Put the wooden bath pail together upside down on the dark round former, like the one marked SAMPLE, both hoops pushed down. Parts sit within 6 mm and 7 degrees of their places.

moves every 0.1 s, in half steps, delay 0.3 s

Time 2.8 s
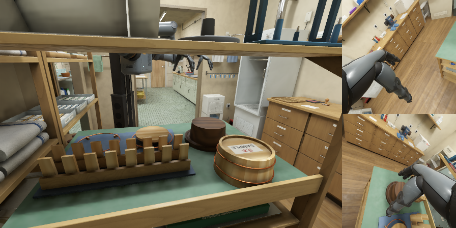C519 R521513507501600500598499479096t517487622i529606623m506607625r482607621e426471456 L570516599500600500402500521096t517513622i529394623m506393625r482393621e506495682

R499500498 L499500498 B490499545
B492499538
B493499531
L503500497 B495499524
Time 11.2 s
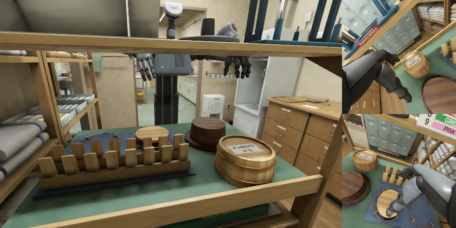C519 R478516443535592515502516401096t517487622i529606623m506607625r482607621e381472503 L572516434500600501477499597096t517513622i529394623m506393625r482393621e620495527

R538500504552554448500e498508501
R534498497556560447500e498512501
R529500492562564448500e498512501
R521502486569566448500e498514501
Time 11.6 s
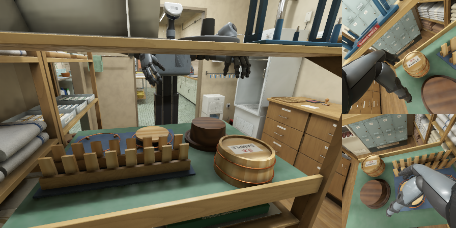C519 R488517447571567523483547414096t517487622i529606623m506607625r482607621e381474503 L572516434500600501477499597096t517513622i529394623m506393625r482393621e620495527

R514504477573570449500e498514501
R507510473579574449500e500514500
R499516467584576450500e500514500
R492524465586576449500e497512503
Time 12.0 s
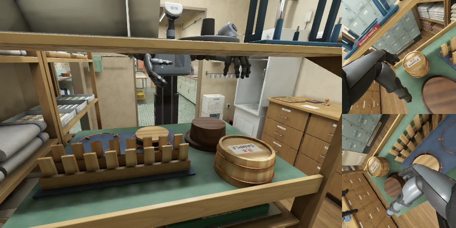C519 R495515444597526504478587456096t517487622i529606623m506607625r482607621e381477503 L572516434500600501477500597096t517513622i529394623m506393625r482393621e620495527

R484534463588578451500
R475542463592578452500
R470550467593578454500
R465560472593578454500
